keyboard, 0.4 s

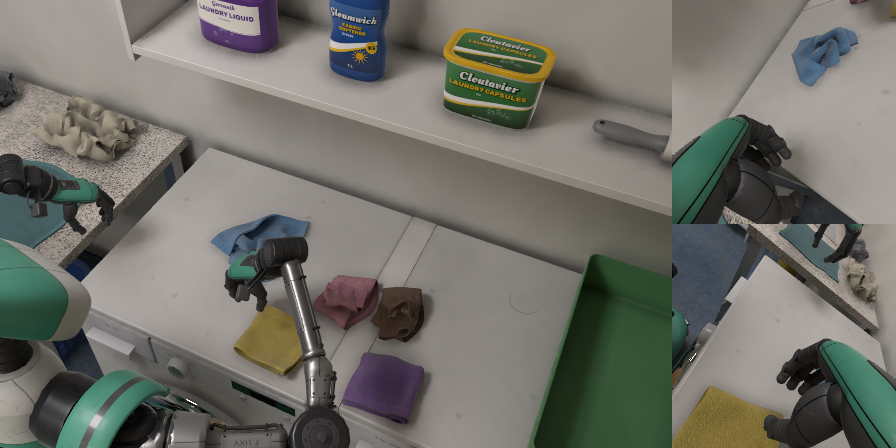R -171 1119 851, 5 100 -2, -82 5 57, 38, tips 15 21 124, 21 73 125, 4 74 125, -13 74 121, -28 76 109. L -528 1100 1045, 4 100 2, -85 4 -52, 38, tips 15 -20 124, 21 -73 125, 4 -73 125, -13 -74 122, -27 -76 109. Base. Camera 2066, 0 72 69, 100 0 0

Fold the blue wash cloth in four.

R> d3 r18 w30 i1 e9 j2 x1
